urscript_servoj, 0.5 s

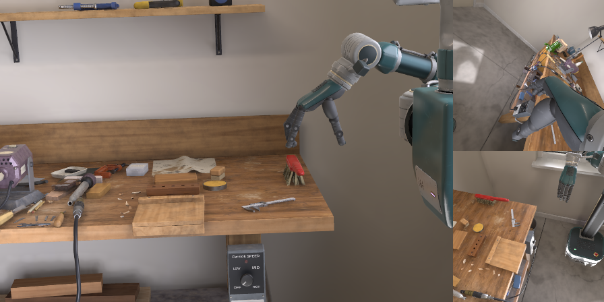R joints 89 131 -59 143 105 -71 17, 252 -356 238, 0 0 -100, 100 0 0, 96, tips 15 -12 123, 20 106 124, 4 93 125, -13 99 122, -28 102 103. Torso joints 718. Camera 474 1285 578, -1 -98 -21, -100 2 -3
servoj([1.5534, 2.2809, -1.0355, 2.4979, 1.8249, -1.2447, 0.2882])
rq_move(0)
set_thumb([0.015, -0.012, 0.123])
set_index([0.020, 0.106, 0.124])
set_middle([0.004, 0.093, 0.125])
set_ring([-0.013, 0.099, 0.122])
set_little([-0.028, 0.102, 0.103])
set_torso([0.718])

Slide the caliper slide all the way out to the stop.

servoj([1.5538, 2.2818, -1.0355, 2.4978, 1.8252, -1.2451, 0.2878])
rq_move(65)
set_index([0.015, 0.106, 0.124])
set_middle([0.006, 0.043, 0.077])
set_ring([-0.010, 0.039, 0.070])
set_little([-0.021, 0.038, 0.063])
